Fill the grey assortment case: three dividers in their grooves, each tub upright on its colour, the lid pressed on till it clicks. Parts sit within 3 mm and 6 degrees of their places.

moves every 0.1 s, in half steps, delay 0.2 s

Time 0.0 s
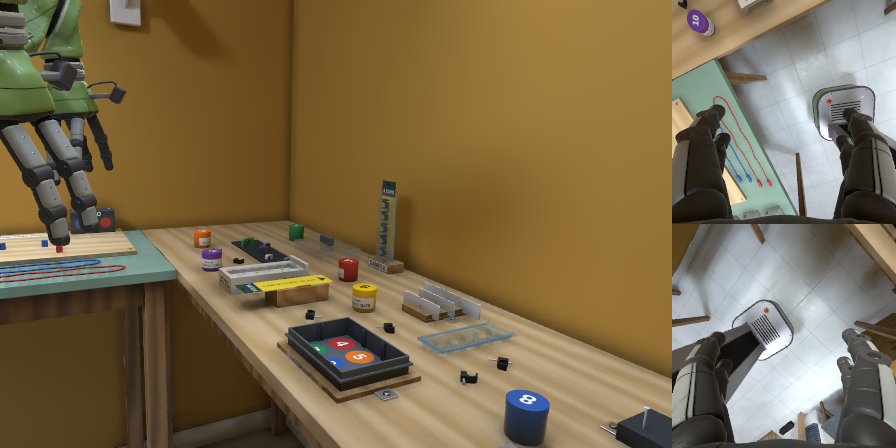C511 R421527369495599515596509474126t518426647i518574647m482574647r482426647e376487304 L389527472510599507511506401126t518574647i518426647m482426647r482574647e351497405

R499500498 L499498498
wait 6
B502500501
B507501502
B515503505
R503500501 B524505507
B532506510
B539507512
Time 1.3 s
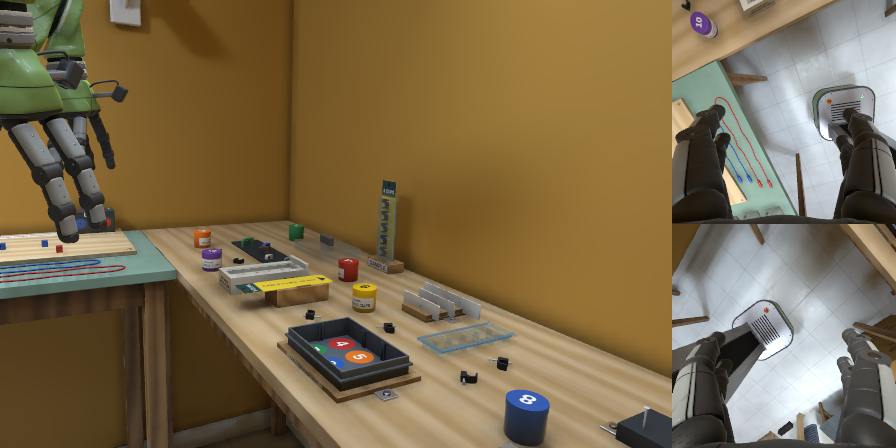C511 R423527371495599516596509475126t518426647i518574647m482574647r482426647e378487305 L390527473511599507512506401126t518574647i518426647m482426647r482574647e353497406

B546508514
B551510515
B556511517
B559511518
B561511519
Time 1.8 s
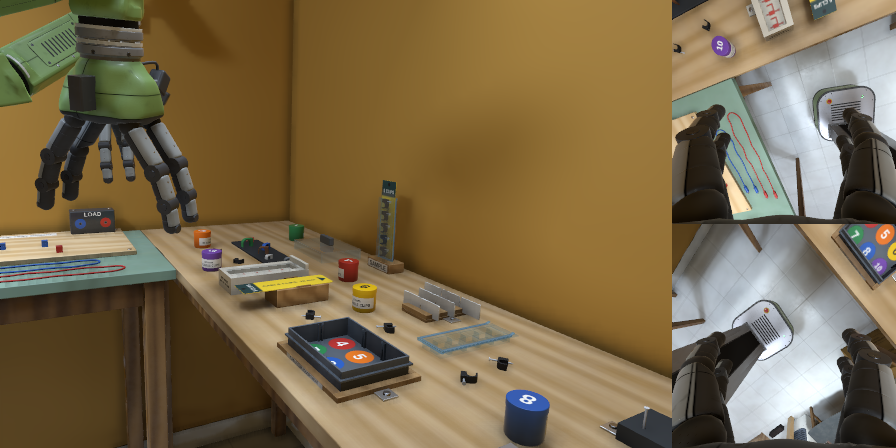C511 R445527388494599515598509480126t518426647i518574647m482574647r482426647e404487320 L407527488510599508517506402126t518574647i518426647m482426647r482574647e373497420

B562512519
B563513519
B563512519
B560511519
B557511518
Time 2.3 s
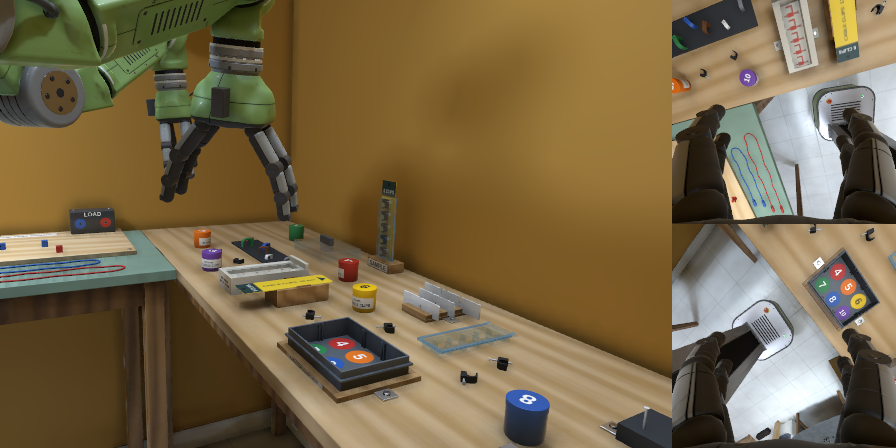C511 R471527411493599515599509486126t518426647i518574647m482574647r482426647e435487340 L426527508509599508524506403126t518574647i518426647m482426647r482574647e397497437

B552510516
B547509514
B541507513
L496498495 B534506511
B526505508
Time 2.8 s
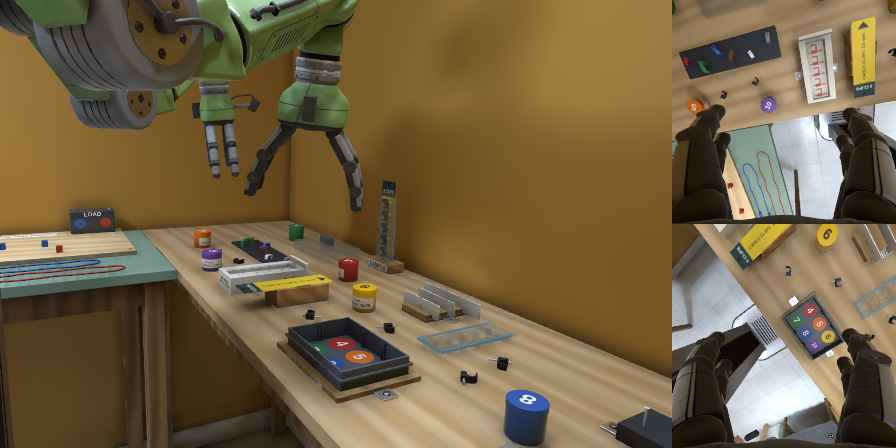C511 R491527431492599514599509492126t518426647i518574647m482574647r482426647e458487358 L440527526509599509529506405126t518574647i518426647m482426647r482574647e415497452

B518504505
B510502503
hold
hold
hold
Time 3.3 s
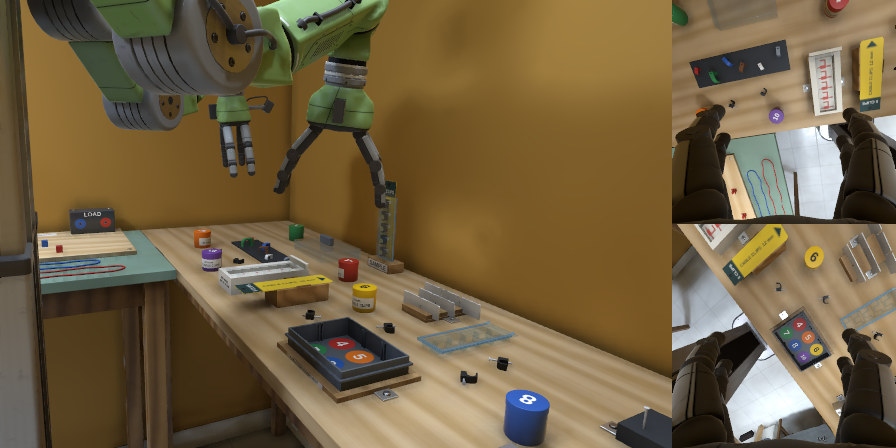C511 R497527438492599514599509494126t518426647i518574647m482574647r482426647e465487364 L444528532508599509531506405126t518574647i518426647m482426647r482574647e420497457

hold
hold
hold
hold
hold
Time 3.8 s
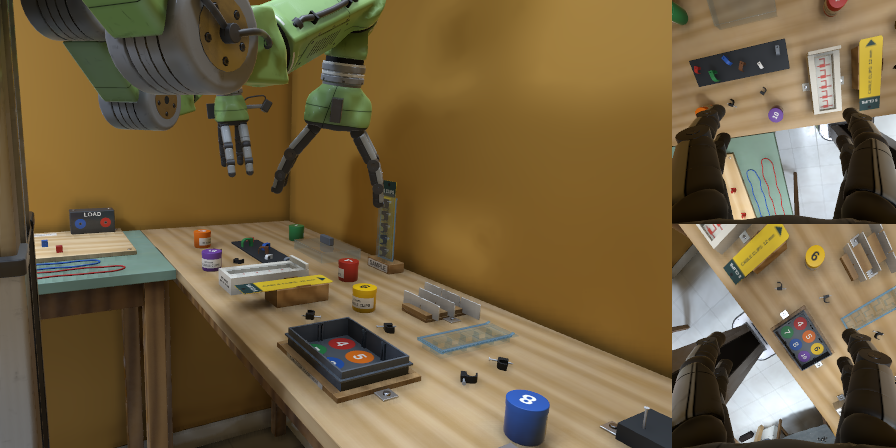C511 R496527437492599514599509494126t518426647i518574647m482574647r482426647e465487364 L444527531508599509531506405126t518574647i518426647m482426647r482574647e420497458

hold
hold
R499502498 L499502496
R499512498e500514500 L499512498e500514500
R499528498e500530500 L500528500e500528500
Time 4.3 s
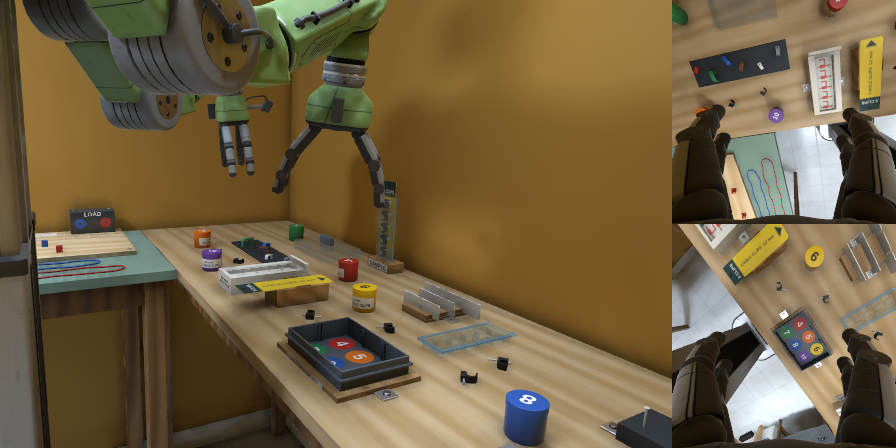C511 R496527437492599514599509494126t518426647i518574647m482574647r482426647e465487364 L444528531508599509531506405126t518574647i518426647m482426647r482574647e420497458

R499542498e500542500 L500542500e500542500
R500552500e500548500 L499552498e499550498
R499556498e499550498 L499554498e499554498
R499552498e499550498 L499552498e500552500
R499548498e500548500 L499548498e500548500
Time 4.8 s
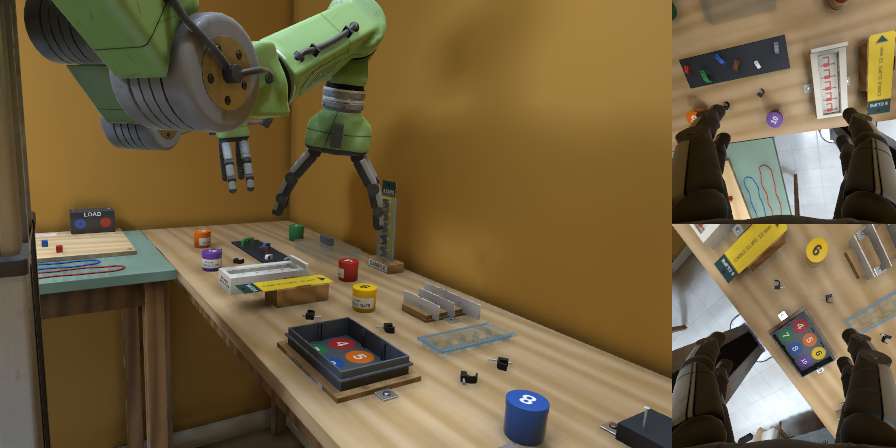C511 R497539437492599514599509494126t518426647i518574647m482574647r482426647e465498364 L444539531508599509531506405126t518574647i518426647m482426647r482574647e420508457

R499544498e500546500 L499544498e500546500
R499544498e500546500 L499542498e500544500
R499544498e500546500 L499544498e500546500
R499546498e500546500 L499546498e500546500
R499544498e500546500 L499542498e500546500
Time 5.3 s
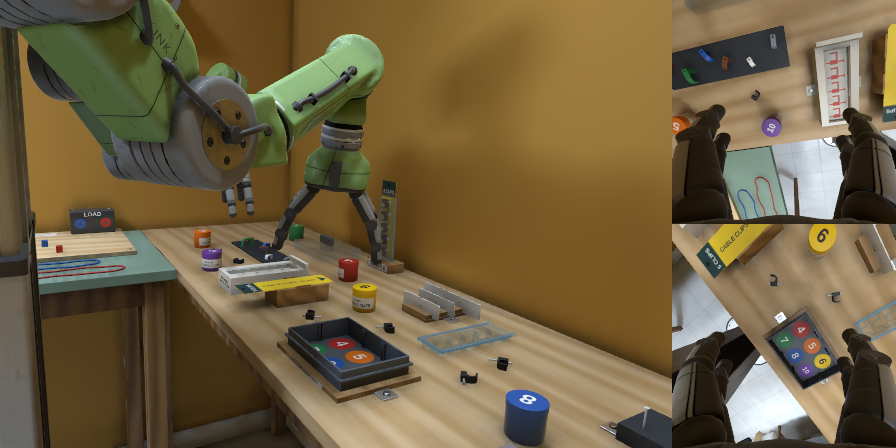C511 R497551437492599514599509494126t518426647i518574647m482574647r482426647e465510364 L444551531508599509531506405126t518574647i518426647m482426647r482574647e420520457

R499534498e501542502 L499532498e501538502
R499520498e501528502 L499520498e500526504
hold
hold
hold
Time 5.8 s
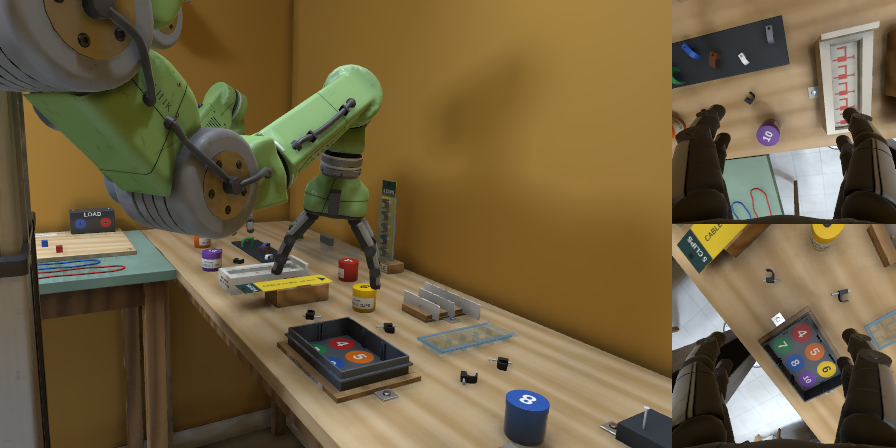C511 R497558437492599514599509494126t518426647i518574647m482574647r482426647e465518364 L444558531508599509531506405126t518574647i518426647m482426647r482574647e420528458

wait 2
E493502
E470507
E439515
E412522
E404524
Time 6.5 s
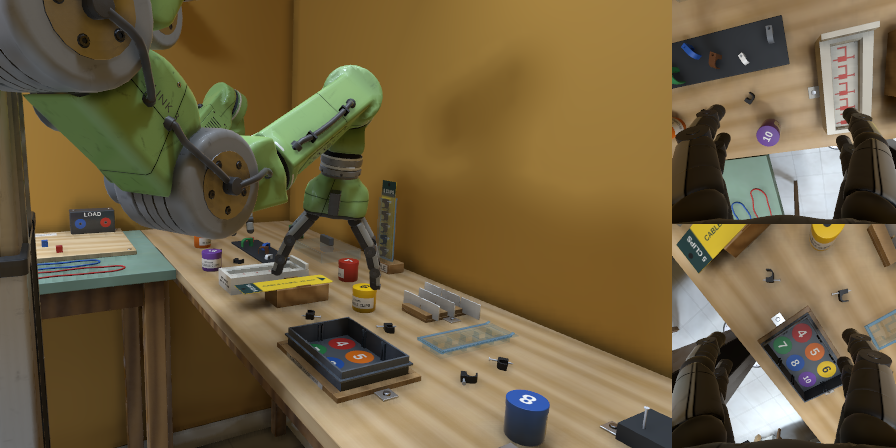C511 R496558437492599514599509494126t518426647i518574647m482574647r482426647e465518364 L444558531508599509531506405126t518574647i518426647m482426647r482574647e420528458

E419521
hold
hold
hold
hold
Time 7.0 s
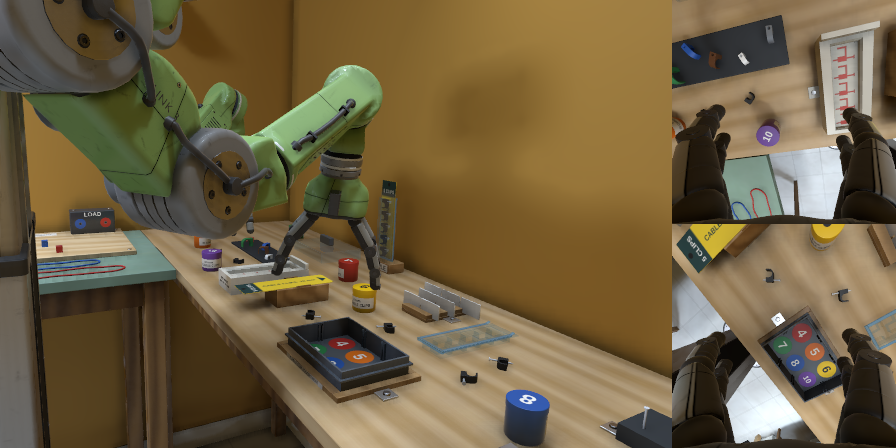C511 R497558437492599514599509494126t518426647i518574647m482574647r482426647e465518364 L444558531508599509531506405126t518574647i518426647m482426647r482574647e420528458

hold
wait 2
R503500503500506500500t500504500i500496500m500496500r500504500 L499500499501506501500t500495500i500505500m500505500r500495500
R510502507499512501500t500510500i500490500m500490500r500510500 L497500500503512500500t500490500i500510500m500510500r500490500
R518502510497522503500t500512500i500489500m500489500r500511500e514514523 L496502502506522500500t500488500i500512500m500512500r500488500
R523504516494528503500t500510500i500489500m500489500r500511500e517518529 L493504502507528501500t500490500i500511500m500511500r500489500e500506497
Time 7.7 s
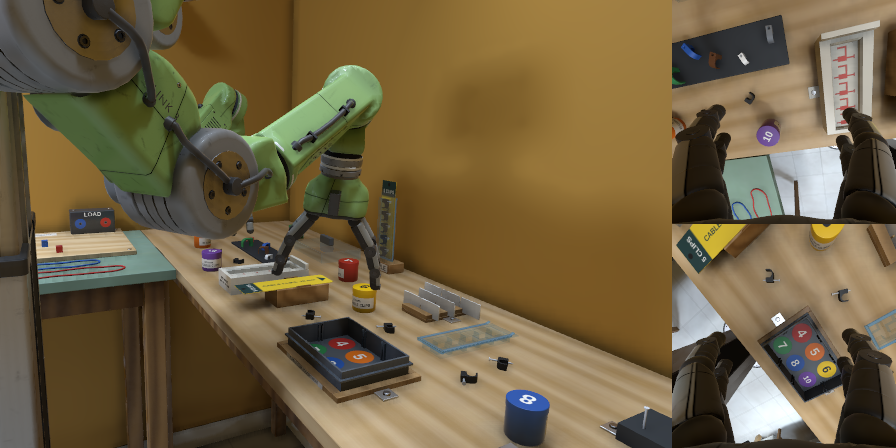C511 R497558438492599514599509491126t518429647i518571647m482571647r482429647e466518365 L444558531508599509528507404125t518571647i518429647m482429647r482571647e420528458

R528504520494534503500t500507500i500489500m500489500r500511500 L493506502509534502500t500493500i500511500m500511500r500489500
R529504521494538503500t500505500i500489500m500489500r500511500 L493504502510536504500t500495500i500511500m500511500r500489500
R529504521497540503500t500505500i500489500m500489500r500511500 L493506502510538504500t500495500i500511500m500511500r500489500
R529504521497538503500t500506500i500489500m500489500r500511500 L492504503510538504500t500494500i500511500m500511500r500489500e496496486
R531506520496538502500t500507500i500489500m500489500r500511500 L492504503510538504500t500493500i500511500m500511500r500489500
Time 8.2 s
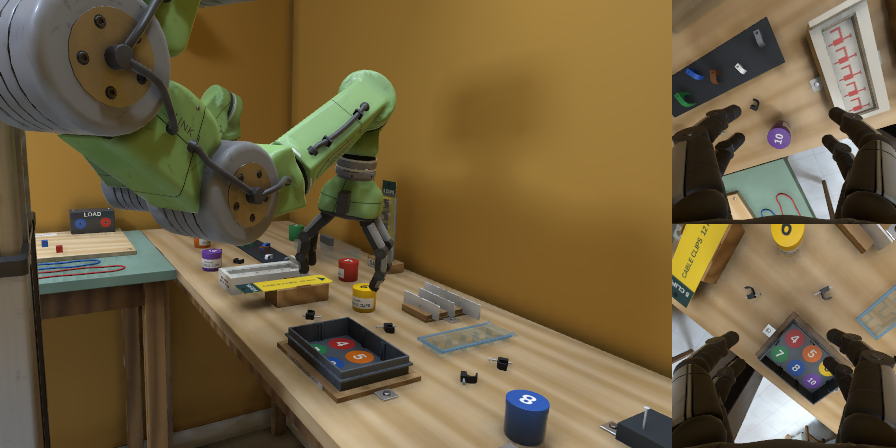C511 R503559442492599512594511467096t518443647i518554647m482554647r482445647e470521371 L443559532510599513505513401095t518557647i518446647m482446647r482554647e420530456

R532506521494538503500t500508500i500489500m500489500r500511500 L493506502510538507500t500492500i500511500m500511500r500489500
R532506521496538502500t500509500i500489500m500489500r500511500 L492506500510538507500t500491500i500505500m500505500r500495500
R531504523496540502500t500509500i500488500m500488500r500512500 L493504502510538507500t500491500i500505500m500505500r500495500
R529504521496540502500t500509500i500488500m500488500r500512500 L493504502510536507500t500491500i500504500m500504500r500496500
R529504521496540502500t500510500i500487500m500487500r500513500 L493506502510536507500t500501500i500503500m500503500r500497500
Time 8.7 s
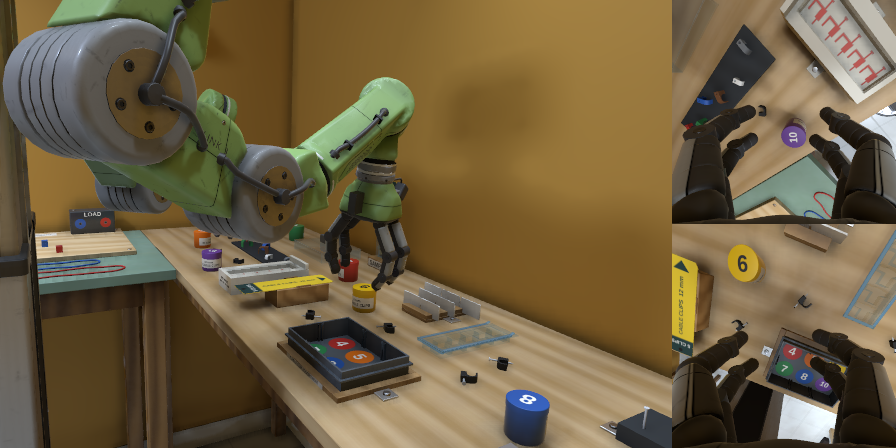C511 R512561448494599510574511434065t518455647i518537647m482537647r482463647e476522381 L441561533511598519467521408067t518545647i518461647m482461647r482539647e419530452

R531504520496538502500t500512499i500487499m500487499r500513499 L490506502510538507500t500493499i500514498m500514498r500486498
R531504520496538502500t500512499i500488499m500488499r500512499 L490504502510538507500t500497500i500501500m500501500r500499500
R529504521499538501500t500512500i500494500m500494500r500506500 L493504502512538508500t500494499i500506499m500506499r500494499
R529504521497540500500t500511500i500495500m500495500r500505500 L493504502512536508500t500499500i500494500m500494500r500506500
R531504520497540500500t500511500 L492506500512536508500
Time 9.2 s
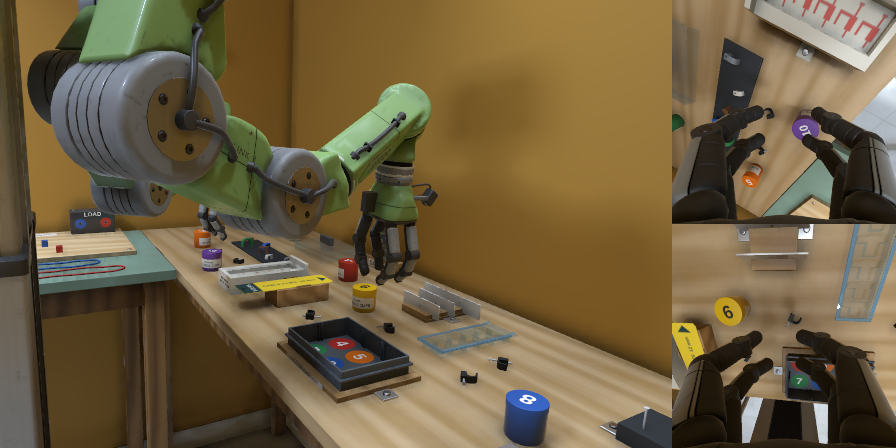C511 R519562453494600508550510414033t518471646i518520647m482520647r482480647e481523388 L439562534512597523440526424050t518537647i518470646m482470646r482530646e418530449

R531504520496538502500t500506498i500488496m500488496r500512496 L490504502512536508500
R531504520497538500500t500501500i500499500m500499500r500501500 L490504502510536509500
R531504523497540500500t500502499i500497499m500497499r500503499 L493504502510536509500
R529506521497540500500t500510497i500489495m500489495r500511495 L493506502512536511500
R531504520497538500500t500500501i500502501m500502501r500498501 L493506502512536511500
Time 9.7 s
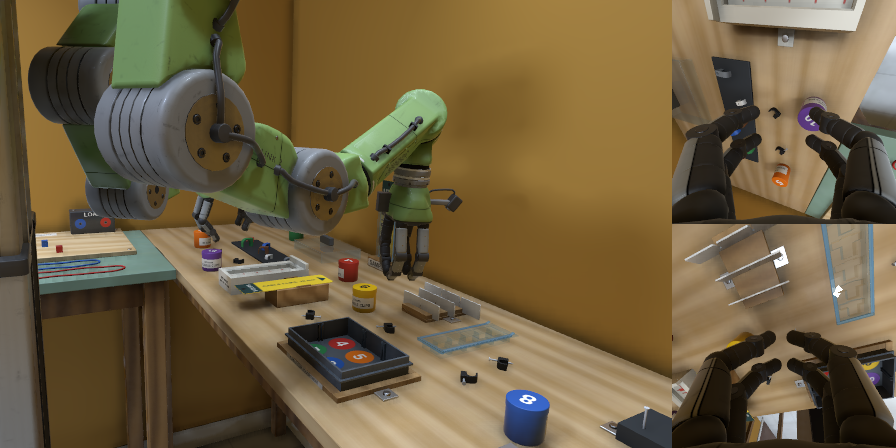C511 R528564460496600506514507401012t518483646i518511645m482511645r482489645e488523396 L437564536514595529416526453054t518536647i518465646m482465646r482535646e418531446

R531504520497538500500t500498502i500506502m500506502r500494502 L493504502512536511500
R532504521497540500500t500496502 L492504500512536511500
R529504521497540500500 L490504502512536511500
R529504521499538499500 L492506503513536512500e501492487
R529504521499538499500 L492504503512536514500e499492486
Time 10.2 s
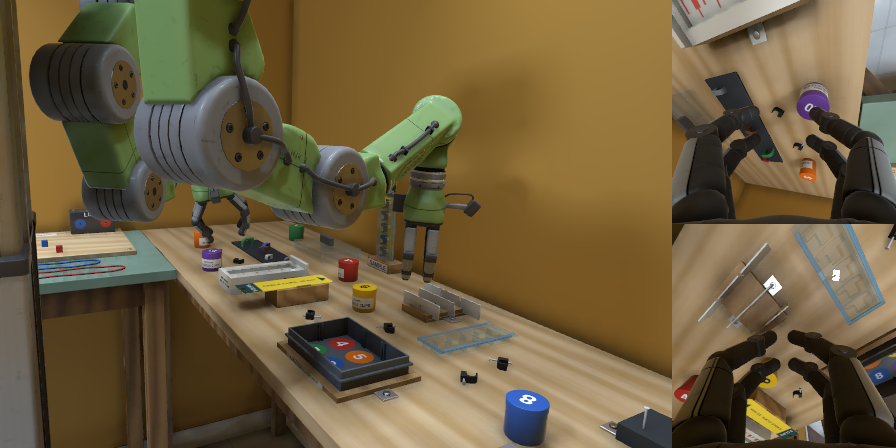C511 R537566466497600504478503402013t518485647i518514646m482514646r482486646e495522404 L435566537515593534403521486055t518536647i518465646m482465646r482535646e418531442

R531504520499540499500 L492506500512534514500
R531504520497540500500 L493504502513534512500
R532504521497538500500 L493504502512534514500
R532504521499538499500 L493504502511532512500
R529504521499540499500 L493504502509528511500
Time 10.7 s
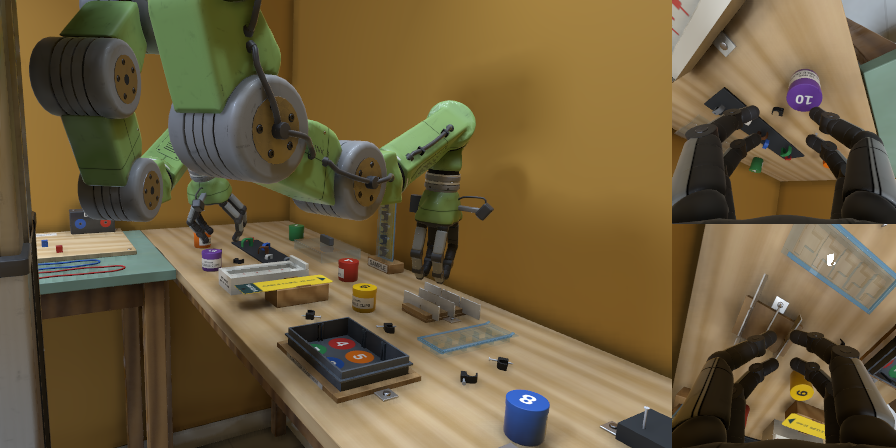C511 R545567471498600502446501416014t518485646i518515646m482515646r482485646e501519411 L434567538516591539402510518055t518536647i518465646m482465646r482535646e418531439

R529504521499540499500 L496502499509520508500
R529504521499538499500 L496500499506514505500
R528508517500536497500 L497502497503506503500
R525514514500530497500
R516522509499522499500 L500502497
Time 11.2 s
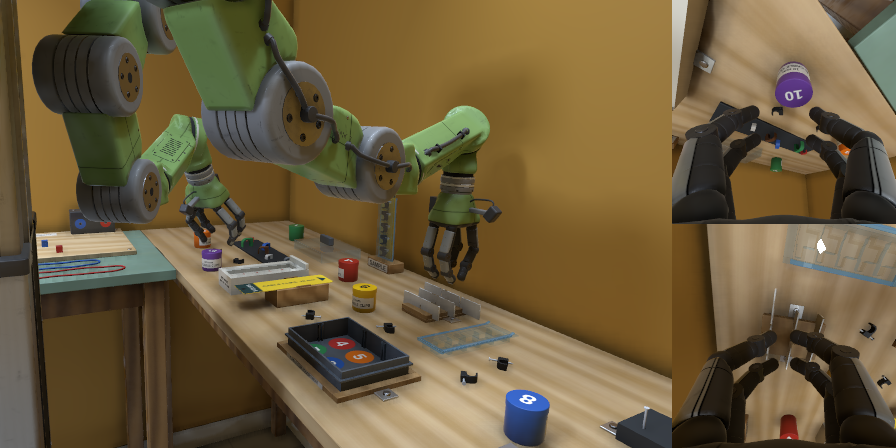C511 R553569477499600500421499439014t518485646i518515646m482515646r482485646e507515417 L433568539517589542407500538055t518536647i518465646m482465646r482535646e419531438

R509524505500514500500
R503518500
R501506499
R500502497e500498500 Le500514506
hold
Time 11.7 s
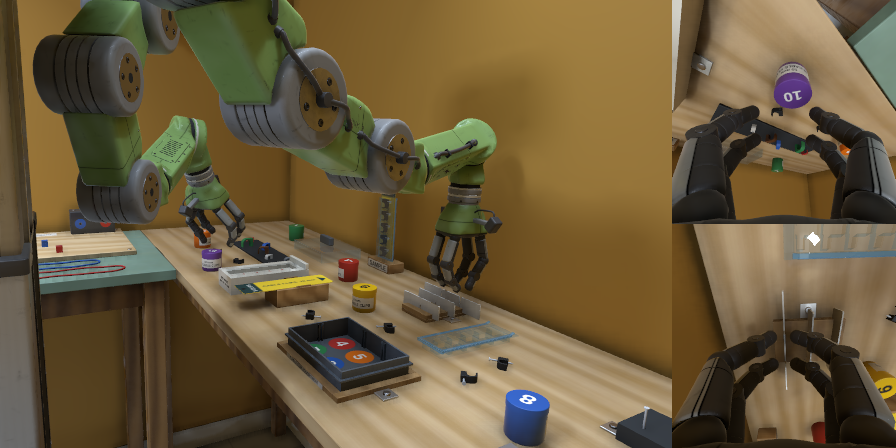C511 R556574479499600500413499451014t518485646i518515646m482515646r482485646e509514419 L433569539517589542407500537055t518536647i518465646m482465646r482535646e419531437

L499500499
hold
hold
hold
hold
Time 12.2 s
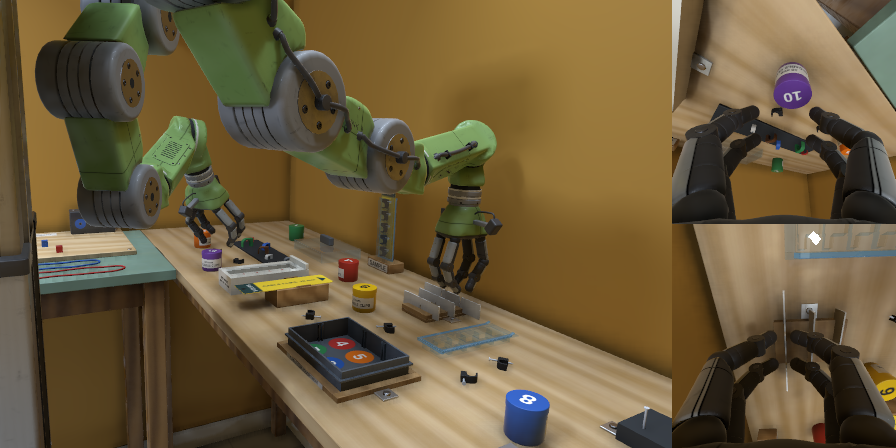C511 R556574479500600500413500451014t518485646i518515646m482515646r482485646e509513419 L433569539517589542407500537055t518536647i518465646m482465646r482535646e419533438

hold
R498496496 L498496496
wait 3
R490508505
R486518512500498497500
R488524511
R494524503
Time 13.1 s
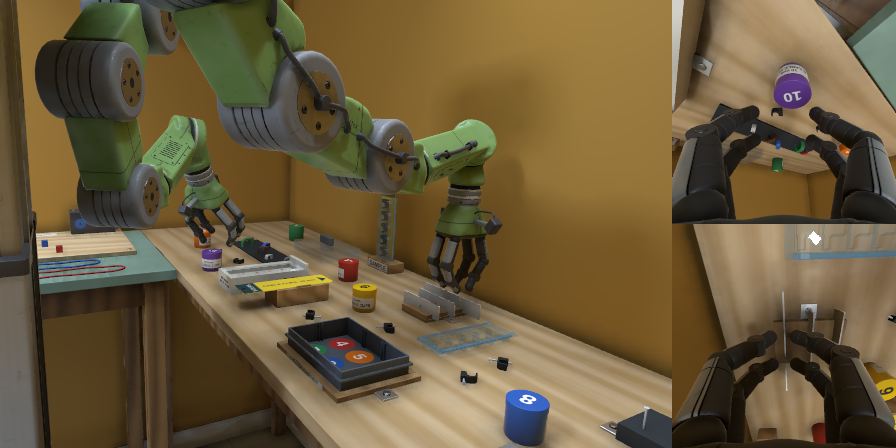C511 R556575480500600500413500451014t518485646i518515646m482515646r482485646e508514419 L433569539517589542407500537055t518536647i518465646m482465646r482535646e419533438

R499516499
hold
hold
R498498496
Rt500502500i500498500m500498500r500502500
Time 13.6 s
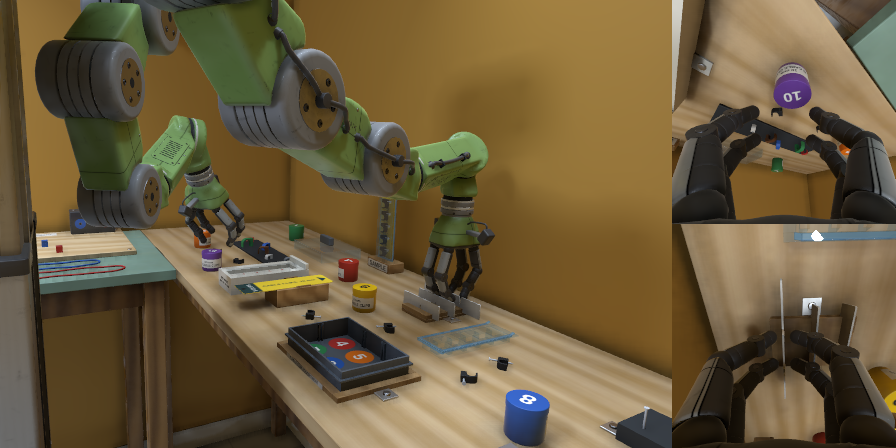C511 R554580481501600500413501450014t518485646i518515646m482515646r482485646e507515420 L433569539517589542407500537055t518536647i518465646m482465646r482535646e419533438

R500500497t500504500i500496500m500496500r500504500
Rt500504500r500504500
R500500497t500504500i500496500m500496500r500504500
Rt500504500i500496500m500496500r500504500
Rt500504500i500496500m500496500r500504500
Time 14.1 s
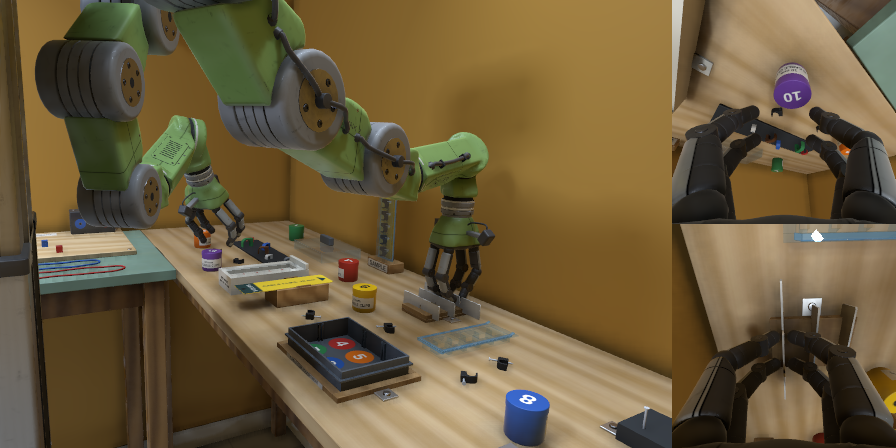C511 R555580481501600500413501450006t518489646i518511646m482511646r482489646e507515420 L432569539517589542407500537055t518536647i518465646m482465646r482535646e419533438

Rt500504500i500496500m500496500r500505500
Rt500499500i500495500m500495500r500505500
Rt500507497i500489495m500489495r500511495
Rt500516491i500478487m500478487r500522487
R499496499t500523487i500471481m500470480r500530480
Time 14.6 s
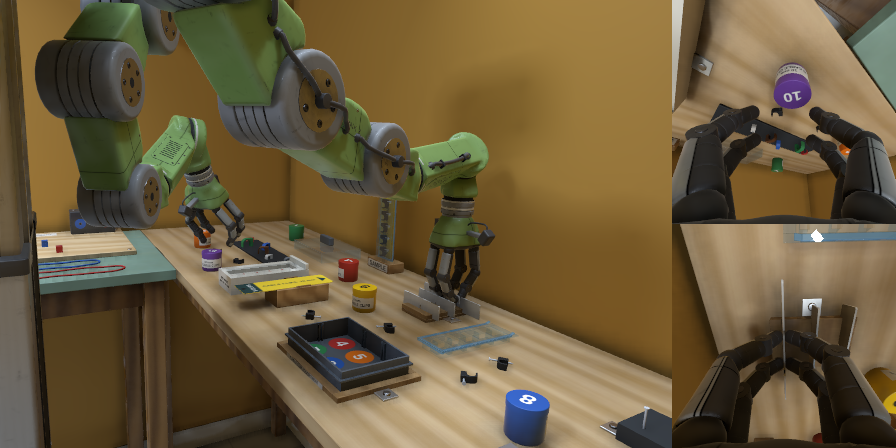C511 R555580481501600500413501450000t518492647i518507647m482507647r482493647e507515420 L432569539517589542407500537055t518536647i518465646m482465646r482535646e419533438

R499482499t500521488i500472482
R498464496m500472482
R491444489r500528482
R483434477
R464446454
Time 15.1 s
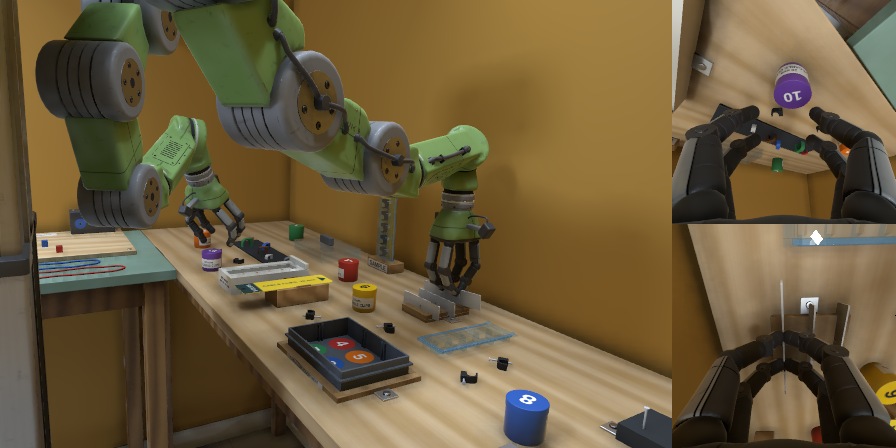C511 R554574481501600500413501450000t518494646i518506646m482506646r482494646e507514419 L433569539517589542407500537055t518536647i518465646m482465646r482535646e419533438

R446466432
R431486418499498501500
R429494414
R429500414
R429502414497500503500
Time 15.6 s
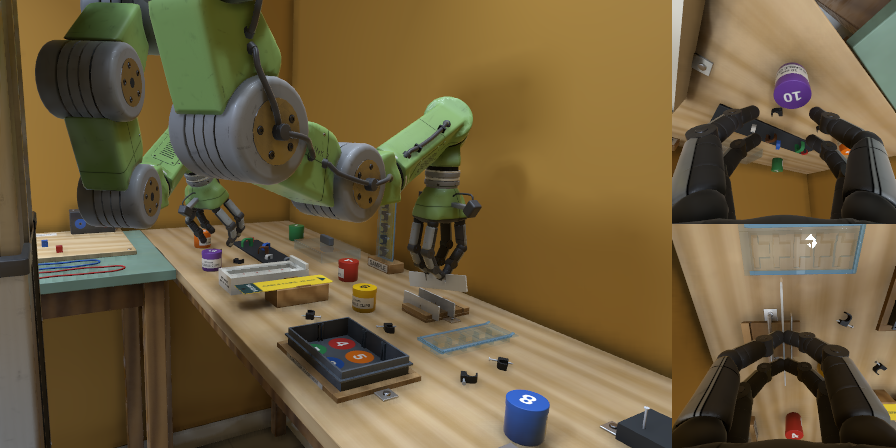C511 R542565467501600501414502450000t518494646i518506646m482504645r482495645e498521408 L432569539517589542407500537055t518536647i518465646m482465646r482535646e419533438

R429504414e439506418 Le500502500
R428504413
R428502413
R428504413
R429502414
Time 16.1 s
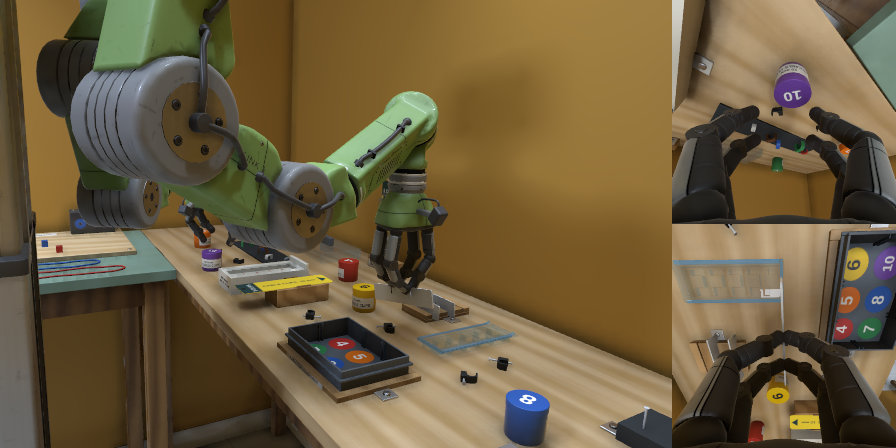C511 R524566446501600501414501450000t518494646i518506646m482505645r482495645e482526388 L433569539517589542407500537055t518536647i518465646m482465646r482535646e419533438

R431506416
R438510425
R447516436
R464522456
R479526476500500503500
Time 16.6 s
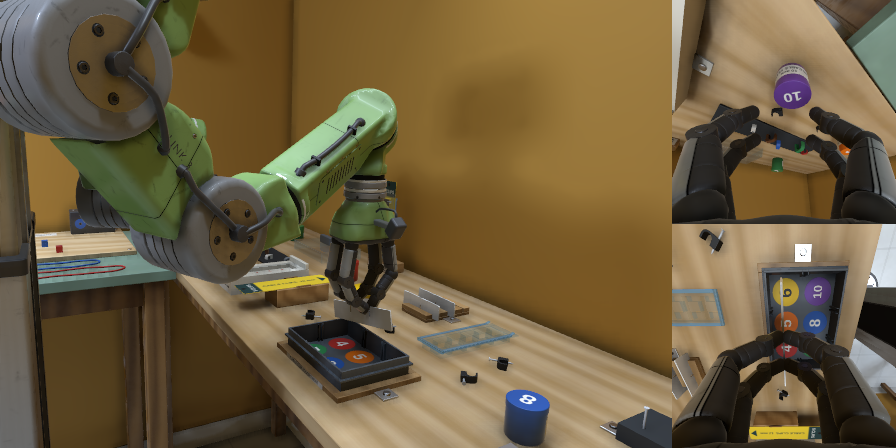C511 R508567426501600501414501450000t518494646i518506646m482505645r482495645e467529367 L432568538517589542407500537055t518536647i518465646m482465646r482535646e419533438

R492518490
R498508496499500501500
hold
hold
hold
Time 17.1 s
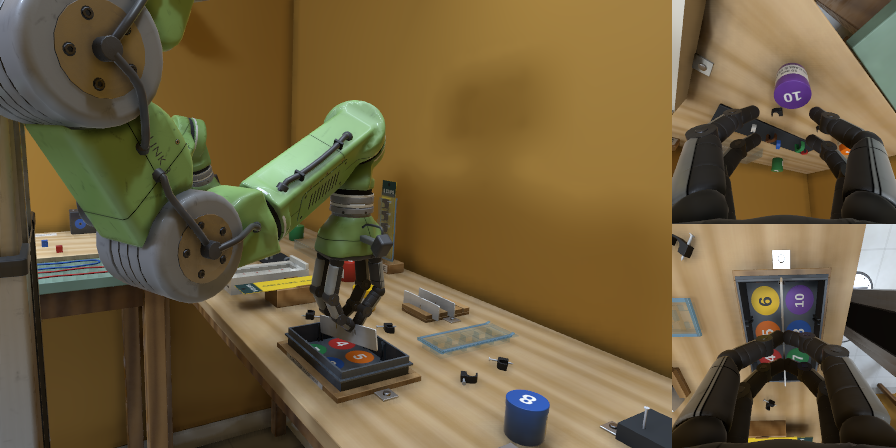C511 R504571421500600500414500450000t518494646i518506646m482505645r482495645e462531360 L432568538517589542407500537055t518536647i518465646m482465646r482535646e419533438

hold
R500500500
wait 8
R500508500500502500500
R501518501500504500500
R500524500
R500524500
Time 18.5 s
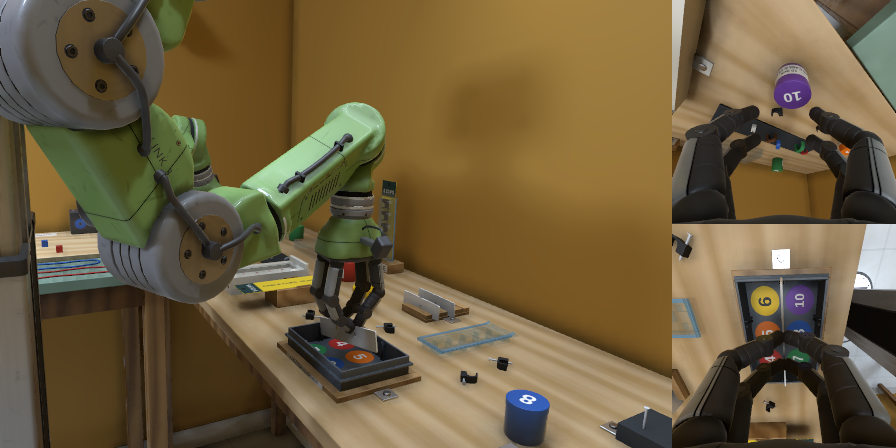C511 R504572421499600500413500450000t518494646i518506646m482505645r482495645e463531360 L432568538517589542407500537055t518536647i518465646m482465646r482535646e419533438

R500526500
R500532497
R500540497
R500546497
R500546497
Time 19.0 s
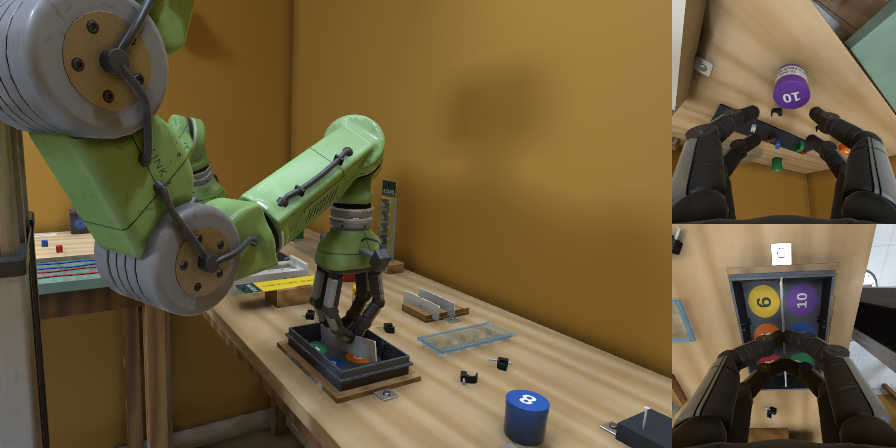C511 R504576422501600502413501451000t519495645i518506645m482505643r482496644e462534360 L432568538517589542407500537055t518536647i518465646m482465646r482535646e419533438

R506502503499500501500
R506502503500500500500m500474486r500525485
hold
hold
hold
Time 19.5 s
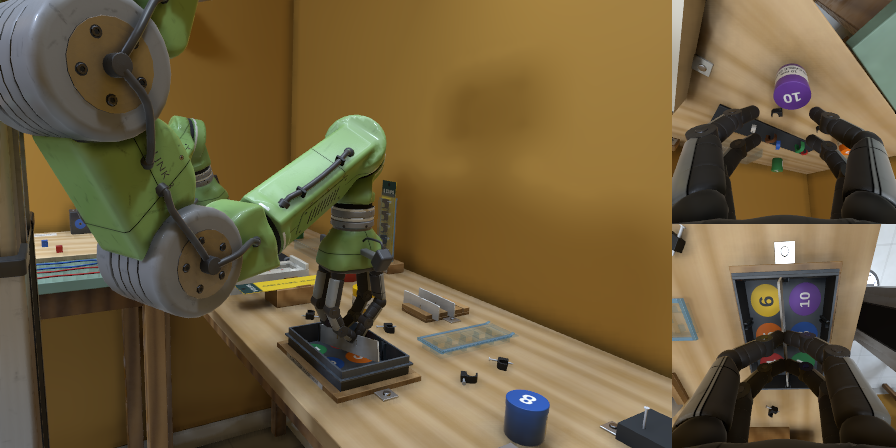C511 R505575422501600502413502450000t519494645i518506645m482505644r482496644e462534360 L433569539517589542407500537055t518536647i518465646m482465646r482535646e419533438

R500504500
R500502500m500474485r500525484
R500500500t500519489i500473483
Rt500516491i500477487m500479488r500521487
Rt500506497i500491496m500492496r500508496
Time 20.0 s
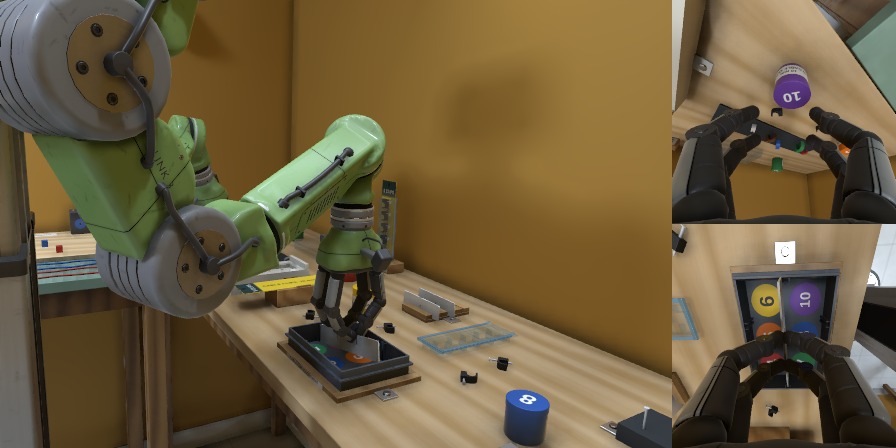C511 R505575422501600502413502451000t518494645i518506645m482505644r482496644e462534360 L432568538517589542407500537055t518536647i518465646m482465646r482535646e419533438

Rt500499500i500501500m500501500r500499500
Rt500499500i500501500m500502500r500499500
Rt500499500i500501500r500499500
R500500497t500498500i500502500m500501500r500499500
Rt500495500i500504500m500504500r500496500
Rt500494500i500506500m500504501r500494500
Ri500505501m500505502r500494501
Rt500498501m500504502
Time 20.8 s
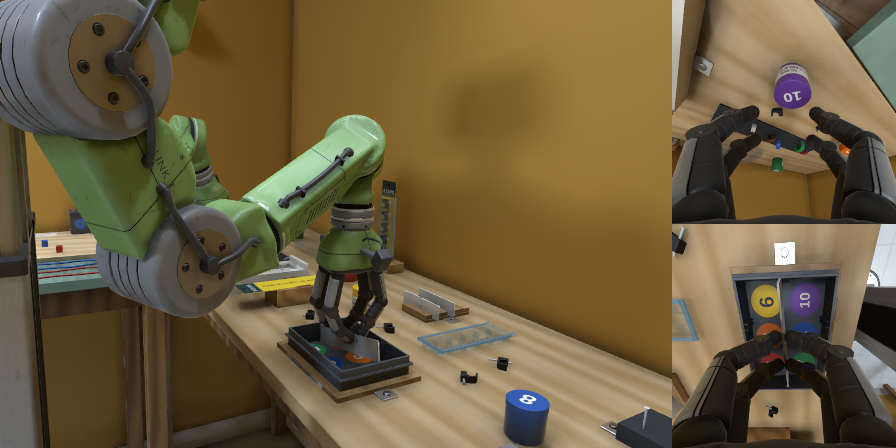C511 R505575422501600502413502451004t518490646i518509645m482509644r482492645e462534360 L432568538517589542407500537055t518536647i518465646m482465646r482535646e419533438

Rr500497501
hold
R500500500i500501500
R500500500497500500500m500501500
R499502501493498499500
R499502501491498498500
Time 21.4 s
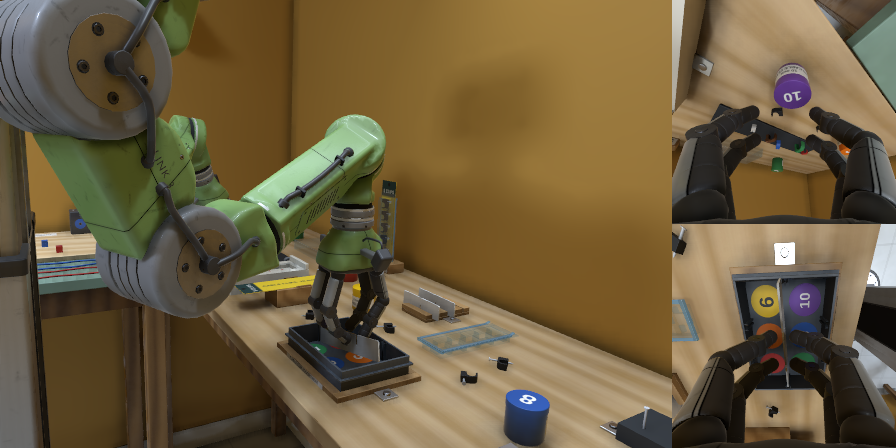C511 R505575422501600502413502451013t518485647i518515646m482514646r482485646e462534360 L432568538517589542407500537055t518536647i518465646m482465646r482535646e419533438

R497502500491498498500
R499502499491498498500
R499504499491498498500
R500504500491500498500
R499502501491500498500
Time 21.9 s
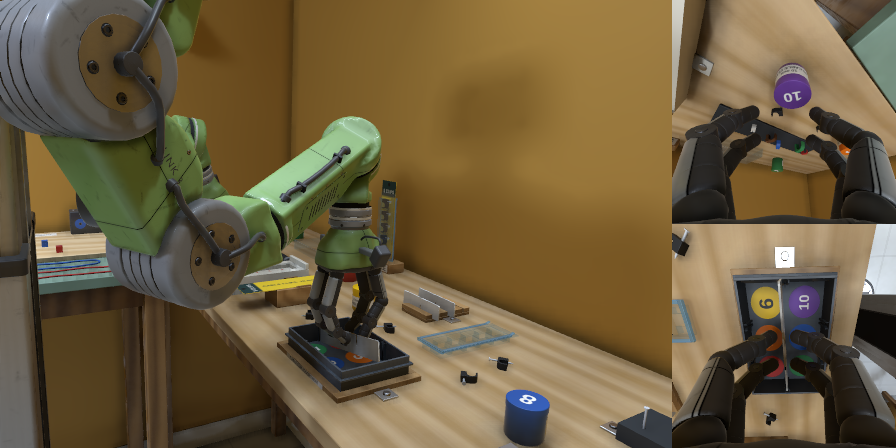C511 R505576422502600495414500450014t518485647i518515646m482515646r482485646e464533362 L432568538517589542407500537055t518536647i518465646m482465646r482535646e419533438

R499502501491498498500
R497504500491498498500
R500502500491498498500e505486507 Le500502500
R500502500491498498500
R499502499493498499500
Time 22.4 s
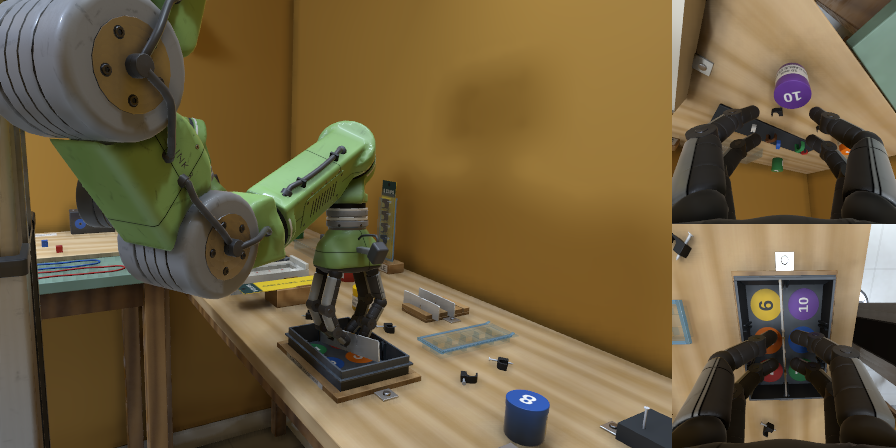C511 R504577422505599486414497449014t518485647i518515646m482515646r482485646e466531365 L432568538517589542407500537055t518536647i518465646m482465646r482535646e419533438

R497504500493500499500e503488506 Le500502500
R500500500496500499500
R499500499
hold
hold
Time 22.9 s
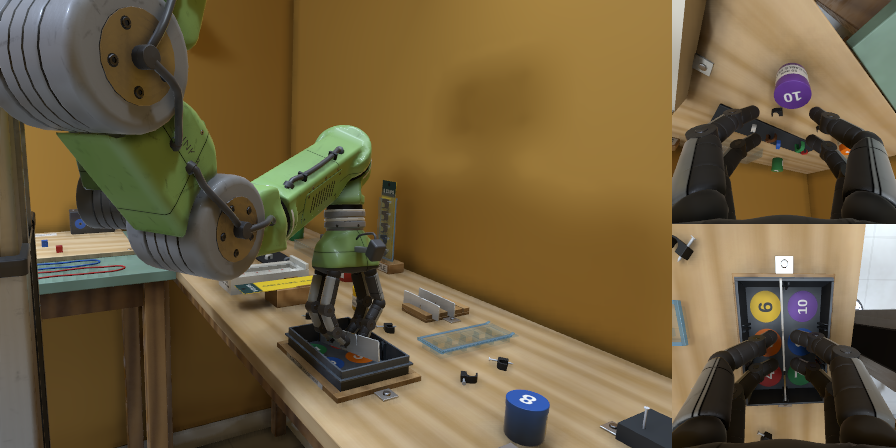C511 R504577422506598481415495448014t518485647i518515646m482515646r482485646e467528366 L432568538517589542407500537055t518536647i518465646m482465646r482535646e419533438

Rt500503499i500498500m500498500r500501500
Rt500506500i500496500m500496500r500504500
Ri500496500m500496500
Rt500505500i500495500m500496500r500504500
Rt500505500i500495500m500496500r500504500
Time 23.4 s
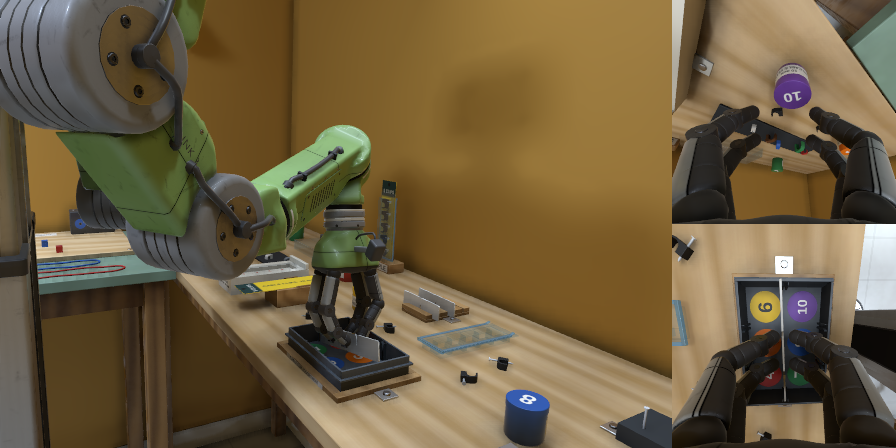C511 R504577422506598481415495448007t518489647i518513646m482513646r482487646e467528366 L432568538517589542407500537055t518536647i518465646m482465646r482535646e419533438

Rt500504500i500495500m500496500r500504500
Rt500501500i500498500m500495500r500505500
Rt500500499i500500499m500499500r500505500
Rt500509496i500489495m500490496r500509496
Rt500517491i500477488m500479488r500520488
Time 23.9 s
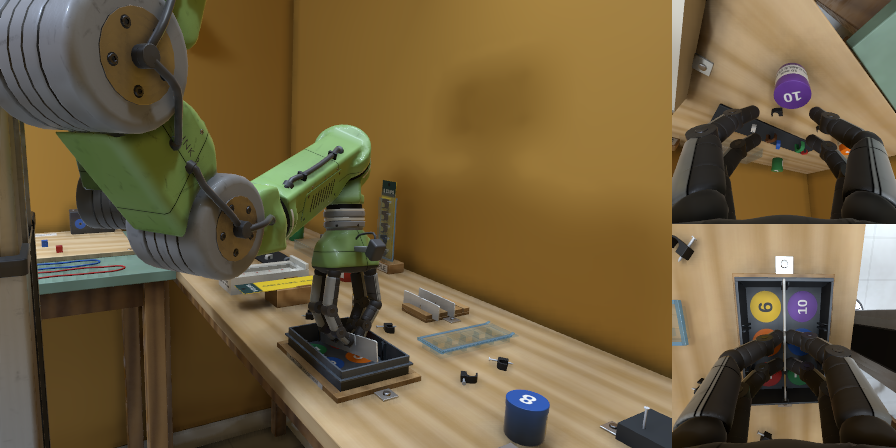C511 R504577422506598481415495448000t519493647i518509647m482508647r482493647e467528366 L432568538517589542407500537055t518536647i518465646m482465646r482535646e419533438

Rt500523487i500468481m500469480r500529481
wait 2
Rm500471482
hold
R501492499503500500500
R500484497504500501500
